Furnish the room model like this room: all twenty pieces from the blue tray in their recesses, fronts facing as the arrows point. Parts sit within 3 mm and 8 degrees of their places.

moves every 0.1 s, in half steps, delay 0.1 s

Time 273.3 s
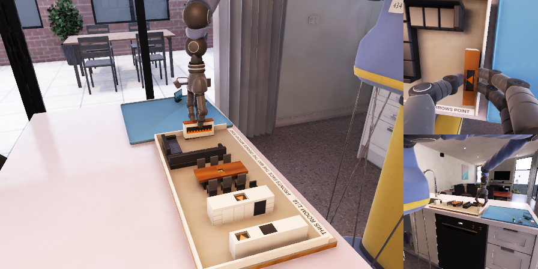C527 R494613497500599489471510595019t500478676i515520678m485519678e529477595

R506498504502500500500
R504500500504500500500
R504502494510500500500i500488496m500486494
R504504490514500500500
R504506486516500502500
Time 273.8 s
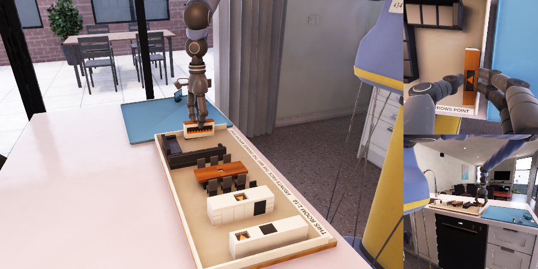C527 R494613497500600494471506596019t500478676i515520678m485519678e528476593

R504504488516500502500
R504500492
hold
hold
Rt500513495i500491497m500489496
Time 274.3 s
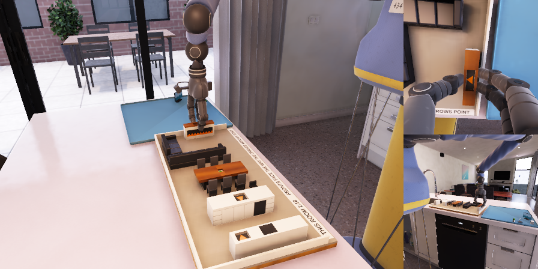C527 R494614495500600502471498596019t500478676i515520678m485519678e524475583

Rt500504499i500497499m500496499
Rt500499500i500501500m500501500
Rt500498500i500502500m500502500
Rt500497500i500503500m500503500
Rt500497500i500503500m500503500
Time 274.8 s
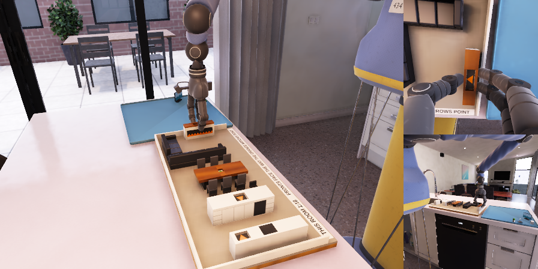C527 R494614495500600502471498596024t500475676i515522678m485521678e524475583

hold
Rt500499500i500503500m500503500
R502494498
R502478498
R502460504m500501500
R505446526500504500500
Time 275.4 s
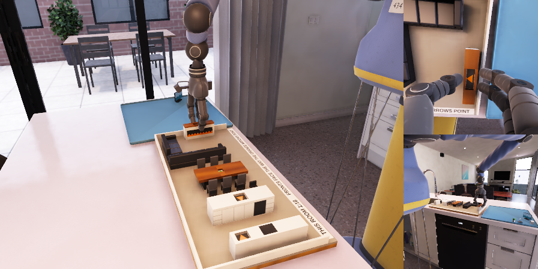C527 R494613495500600502471498596030t500473677i515526678m485525678e524474583

R509442552500510500500m500499500e529470551
R512456578502514500500t500503499i500498499m500497499
R510472594502518500500t500502500i500497500m500498500
R510488600500518500500i500498500m500498500
R511494604500518500500t500504499i500497499m500496499
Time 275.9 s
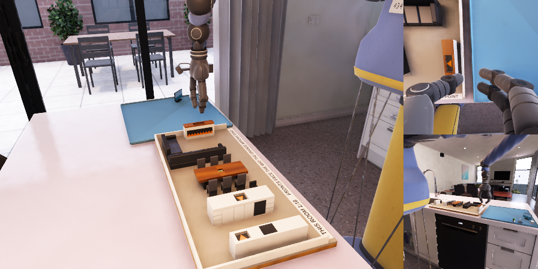C527 R496602508499600502479498598028t500474676i515525678m485524678e533468599

R510496602502518500500t500501500i500499500m500499500e550514581
R510496602502518500500e552512575
R512496602502518500500e558514579
R512496602502518500500m500501500e560520577
R512498604502518500500e564524577
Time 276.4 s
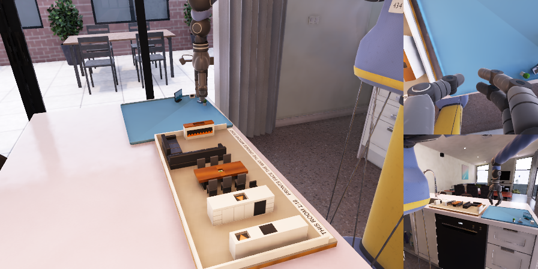C527 R498601539500600502498498600024t500476676i515523678m485522678e548472623

R510498602502518500500e564524571
R512504604502520500500e562528563
R512510600502518500500e559530557
R510520594502518500500e555534551
R510534584502518500500
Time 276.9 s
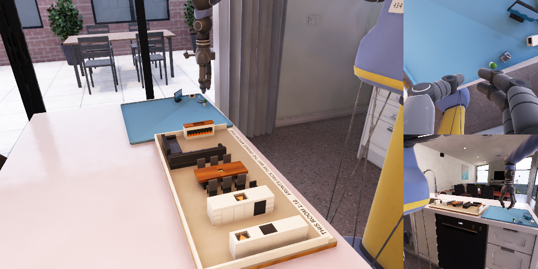C527 R501602568500600502515498599024t500476676i515523678m485523678e566478642

R507544562502514500500e533544531
R505548538502510500500e514540516
R504542518502508500500
R504528506500506502500
R504512500500502502500
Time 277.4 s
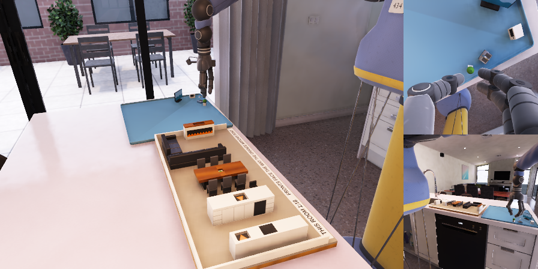C527 R502614583501600503527497596024t500476676i515523678m485523678e573488648

hold
R502496498
hold
hold
hold
hold
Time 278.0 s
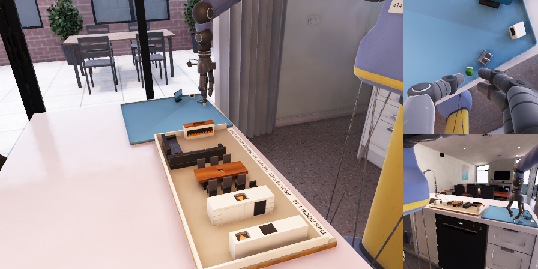C527 R502616583501600503528497596024t500476676i515523678m485523678e574488649

R502496496
hold
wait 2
R506504496
R506512494e496514498
R506520496e496522498
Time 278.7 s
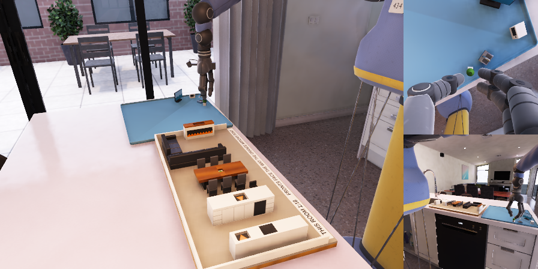C527 R502617582501600503528497596024t500476676i515523678m485523678e573488648

R504524498e494520496
R502522500
R502514498
hold
hold
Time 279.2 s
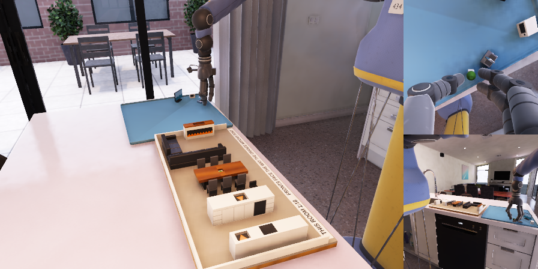C527 R502623582501600503528497596024t500476676i515523678m485523678e572492648

hold
Rt500504500i500496500m500495500
hold
Rt500504500i500496500
Rt500504500i500496500m500495500
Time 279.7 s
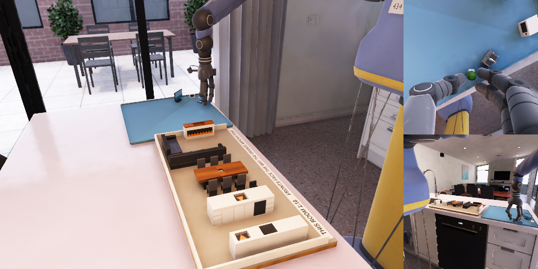C527 R503623582501600503528497596018t500479676i515520678m485519678e572492648

Rt500504500i500496500m500495500
Rt500504500i500496500
Rt500499500i500501500m500495500
Ri500501500m500495500
Rm500495500
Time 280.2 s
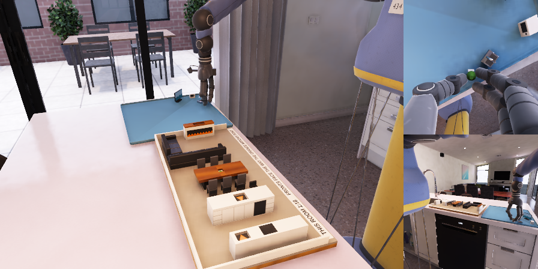C527 R503623582501600503528497596011t500482677i515518678m485513678e572492648

Rm500495500
Rt500501500i500499500m500499500
Rt500505499i500496499m500498499
Rt500504500i500495500m500498500
Rt500499500i500499500m500499500
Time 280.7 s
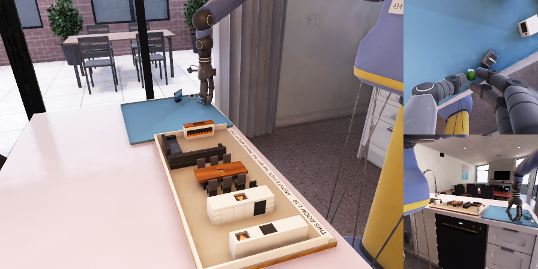C527 R503623582501600503528497596008t500483676i515518678m485508678e572492648

Rt500501500i500497499m500498500
Rt500504498i500495498m500497499
Rt500506498i500496498m500497498
Rt500506498i500495499m500497499
Ri500495498
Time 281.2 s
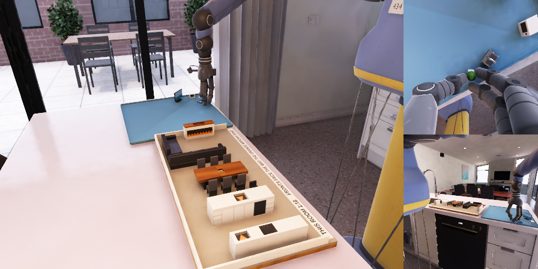C527 R503623582501600503528497596005t500483676i515517678m485505677e572492648

Ri500494498
Rm500499500
R502486498i500493498
R502468498
R504444490500496502500
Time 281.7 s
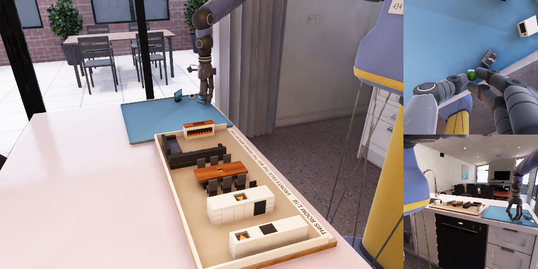C527 R502621582501600503528497596004t500484676i515517678m485503677e572492648

R505422476500494502500
R507416452500492502500
R506426426500490502500e469470475
R508448406500490502500e455470465
R508468396500490502500e447474457
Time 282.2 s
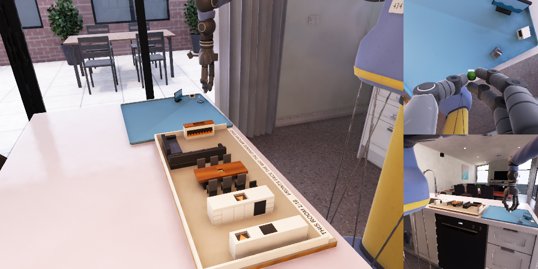C527 R503603570498600502521498598004t500484676i515517679m485503677e572487647

R509484392500490502500e441480449
R509490392498490502500e441482445
R509496392498492502500e439484439
R509498392498492502500e441488439
R509496390498490502500e440488433
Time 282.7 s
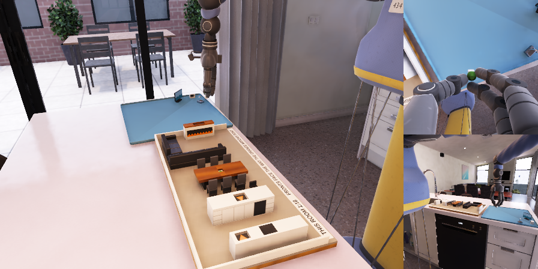C527 R505600541496600502513499599004t500484676i515517679m485503677e555480632

R509496390496490504500e444490431
R509496392496490504500
R509498394498490502500
R509498392498490502500
R509496390496490502500e452494419
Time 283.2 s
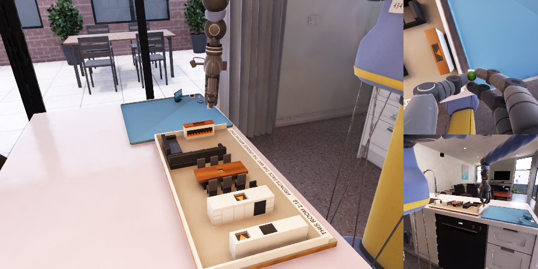C527 R506600512493600500503500600004t500484676i515517679m485503677e538477611

R509496392496490504500e456492417
R509496394498490504500e458496415
R511498390498490502500e460500413
R509496392496492502500e466500413
R509496392496492504500
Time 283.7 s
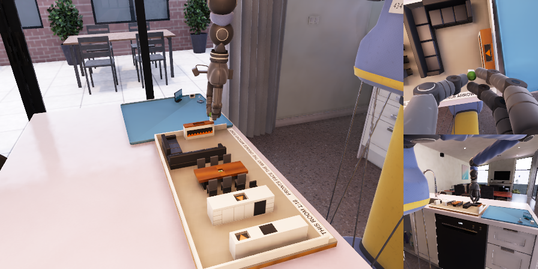C527 R508600482491600498494502600004t500484676i515517679m485503677e525474586

R509496394498490504500
R511498394498490502500
R509496392496490502500
R509498392496490504500e482506410
R509500392498490504500e486500402
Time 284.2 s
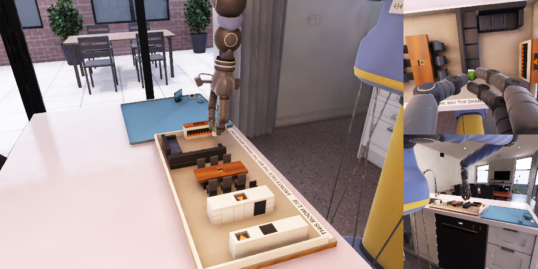C527 R510600453489599495486504599004t500484676i515517679m485503677e518475560

R509500392498490502500
R512504396496490502500
R510510408496492504500
R506520426498494504500
R505526448498496502500
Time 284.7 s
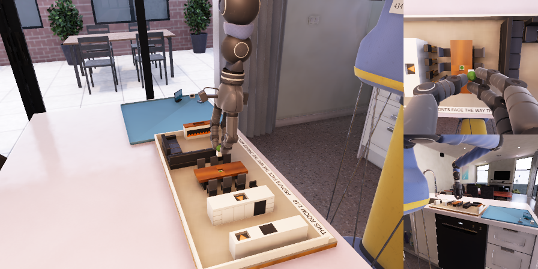C527 R511603426487599492477504597004t500484676i515517679m485503677e515476534

R503528474
R504520492498498502500
hold
hold
hold
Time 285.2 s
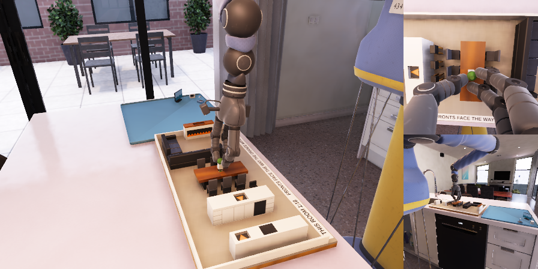C527 R511608421486599491475505597004t500484676i515517679m485503677e514481527

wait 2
Rt500503499i500492497
R504498500
hold
R504498500
hold
